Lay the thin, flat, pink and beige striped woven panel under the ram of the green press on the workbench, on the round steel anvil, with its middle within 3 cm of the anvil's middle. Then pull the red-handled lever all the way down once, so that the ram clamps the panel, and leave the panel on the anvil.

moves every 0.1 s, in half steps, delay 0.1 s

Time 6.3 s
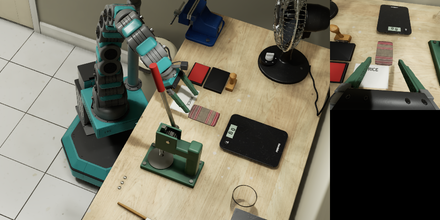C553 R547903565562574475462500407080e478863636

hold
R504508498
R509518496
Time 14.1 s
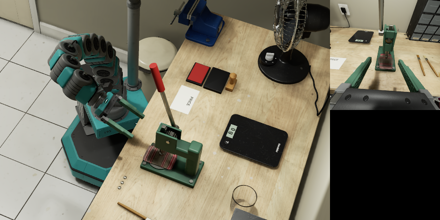C553 R499878519584541466462500407080e439870599

R495408518486500467500
R495404518486500467500
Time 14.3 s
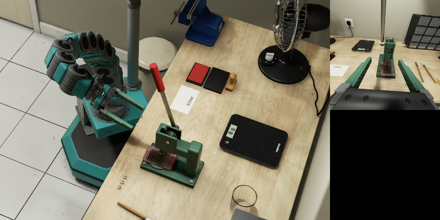C553 R498868521589529464462500407080e436871601

R496402517486500467500
R500398515486500467500
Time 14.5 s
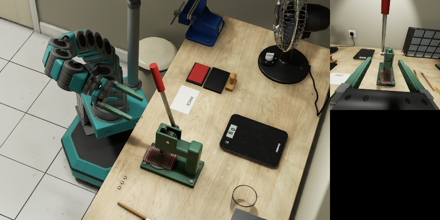C553 R497858522591516463462500407080e434871603

R506396513488500466500
R511394506488500466500
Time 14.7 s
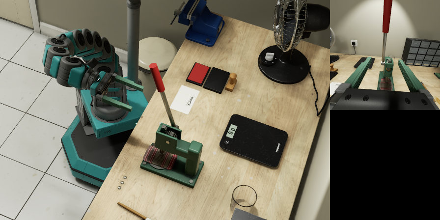C553 R498847524593503463463500407080e432871604

R518394501487500471500
R529402492489502474500
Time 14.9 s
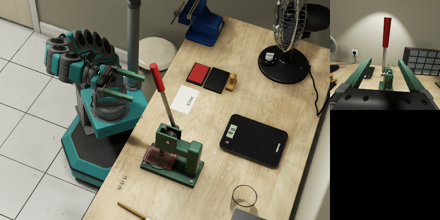C553 R499835524592491463463500407080e433872603

R542414486490502478500
R551432482493500483500
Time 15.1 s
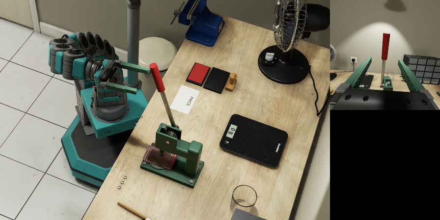C553 R503825523591482463463500407080e436871600

R558450477495500489500
R561466476497502493500
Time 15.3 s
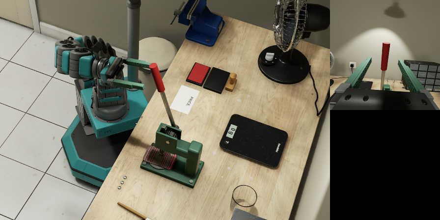C553 R508819520590477464463500407080e441871596

R557476482498502494500
R544488485
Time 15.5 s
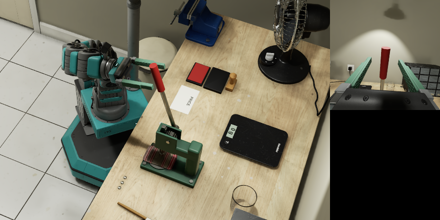C553 R515815518590475464463500407080e446871591

R528492490
R514494496499500498500
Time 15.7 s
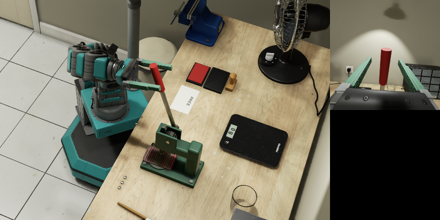C553 R519815516590475464463500407080e450871589

hold
hold
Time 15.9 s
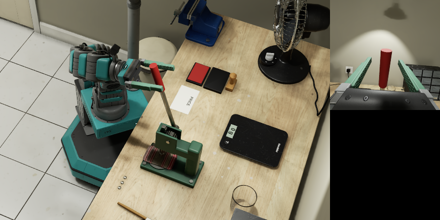C553 R520814516590474464463500407080e452871587

hold
R499498503500500500460
R499498503500500500460
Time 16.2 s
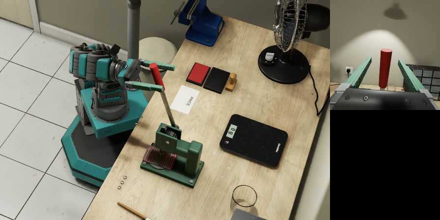C553 R520814516590474464463500407080e452871588

R499498503500500500460
R499498503500500500460
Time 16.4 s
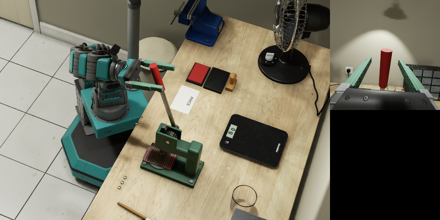C553 R520814516590474464463500407080e452871588

R499498503500500500460
R499498503500500500460
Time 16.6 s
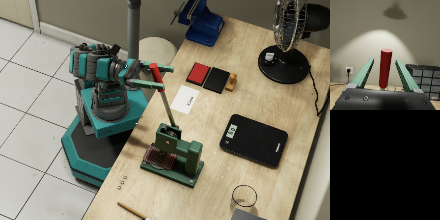C553 R520814516590474464463500407059e452871588

R498498501500500500460
R498498501500500500460
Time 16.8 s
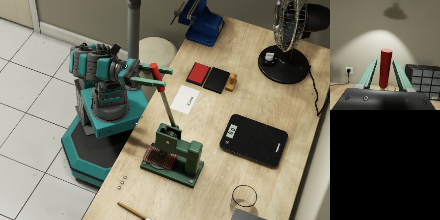C553 R520814516590474464463500407041e452871588

hold
hold
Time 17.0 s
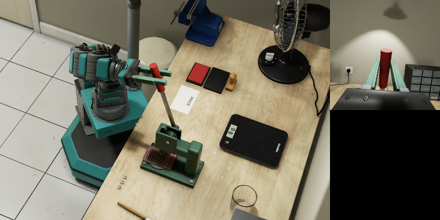C553 R521814516590475464463500407024e452871587

hold
hold
